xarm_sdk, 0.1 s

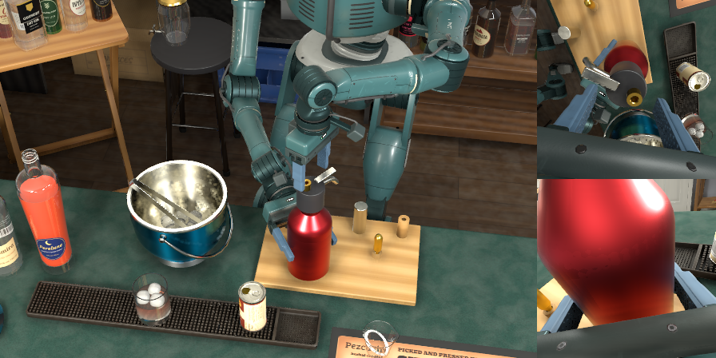R 587 110 83, 66 71 -26, 73 -68 0, 90. L 581 104 289, 1 -1 -100, 96 -27 1, 68. Base. Camera 1748 482 1467, -67 -27 -70, -36 93 -1
right.set_servo_cartesian([586.6, 110.4, 83.5, -179.6, -74.9, 46.8])
right.set_gripper_position(697)
left.set_servo_cartesian([580.6, 103.6, 288.7, 179.6, 0.2, 74.5])
left.set_gripper_position(528)
base.move(0.0, 0.0, 0.0)

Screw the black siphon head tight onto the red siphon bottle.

right.set_servo_cartesian([586.6, 110.5, 83.5, -178.7, -74.7, 45.8])
right.set_gripper_position(651)
left.set_servo_cartesian([580.7, 103.7, 282.7, 180.1, 0.4, 101.6])
